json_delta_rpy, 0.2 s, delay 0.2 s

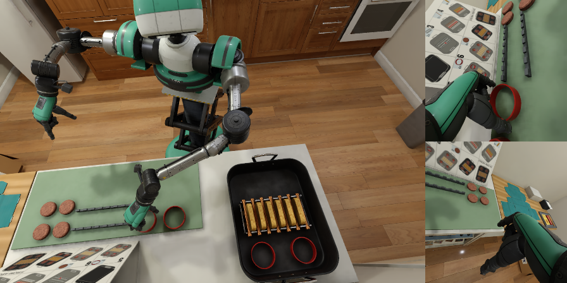R 466 -349 201, 0 0 -100, 98 -18 0, 65, tips 15 -7 125, 15 101 125, 6 44 74, -10 40 66, -21 39 60. L 675 60 42, 13 16 -98, -81 59 -1, 62, tips 15 7 124, 15 -96 126, 6 -43 74, -9 -40 66, -21 -39 60. Base. Camera 721 369 846, -48 -17 -86, -30 95 -2

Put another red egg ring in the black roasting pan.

{"right": {"grip": 0.68}, "left": {"position": {"x": -0.3, "y": 0.1, "z": -1.4}, "grip": 0.62, "thumb": {"thumb_x": 0.0, "thumb_y": -2.9, "thumb_z": 0.0}, "index": {"index_x": 0.0, "index_y": 1.3, "index_z": 0.0}}}
